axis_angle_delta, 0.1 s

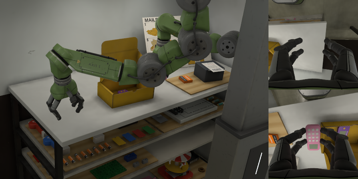R 458 -27 114, 0 -2 -100, 3 100 -2, 36, tips 19 -26 146, 18 26 146, -18 26 146, -18 -26 146. L 349 498 110, 21 -17 -96, 3 99 -17, 59, tips 19 37 146, 18 -38 146, -18 -38 146, -18 38 146. Base. Camera -764 979 826, 73 -51 -45, -54 -84 8

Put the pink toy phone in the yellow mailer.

right position: 0.5 5.0 -0.1; rotation: 0.30 -0.04 0.95 2.1; gripper: 2.1; thumb: 0.0 1.6 -0.5; index: 0.0 -2.3 -0.7; middle: 0.0 -2.3 -0.8; ring: 0.0 2.3 -0.8
left position: 0.0 0.0 0.0; gripper: 6.0; thumb: 0.0 0.0 0.0; index: 0.0 0.0 0.0; middle: 0.0 0.0 0.0; ring: 0.0 0.0 0.0
base: 0.0 0.0 0.0
